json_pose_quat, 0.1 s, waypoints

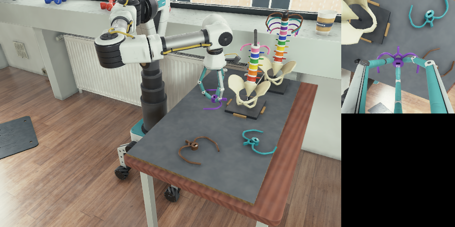R 484 -256 886, 0 10 -99, -18 -98 -10, 26, tips 0 -20 199, 18 11 199, -15 9 199. Base. Camera 824 -1169 1451, -43 71 -55, 87 50 -4
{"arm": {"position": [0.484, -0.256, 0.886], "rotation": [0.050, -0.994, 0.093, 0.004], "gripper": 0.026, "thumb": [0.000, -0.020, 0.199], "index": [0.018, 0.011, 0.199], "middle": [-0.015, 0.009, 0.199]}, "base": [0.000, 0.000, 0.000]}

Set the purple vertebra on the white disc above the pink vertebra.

{"arm": {"position": [0.501, -0.230, 0.952], "rotation": [0.096, -0.995, -0.033, -0.006], "gripper": 0.011, "thumb": [0.000, -0.012, 0.198], "index": [0.007, 0.004, 0.196], "middle": [-0.005, 0.003, 0.196]}}
